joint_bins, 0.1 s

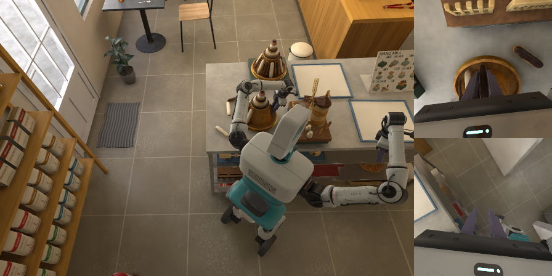R joints 161 44 -130 89 -59 115 117, 381 -365 391, 1 -26 -97, -100 -4 0, 32. L joints 110 34 -124 76 -72 84 -8, 531 299 67, -10 17 -98, -68 -73 -6, 24. Torso joints 373. Base. Camera -597 -191 1565, 37 39 -85, 67 -74 -4

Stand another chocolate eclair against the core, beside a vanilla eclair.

128 128 128 128 128 128 128 63 127 128 129 128 127 128 129 42 128 128 128 128
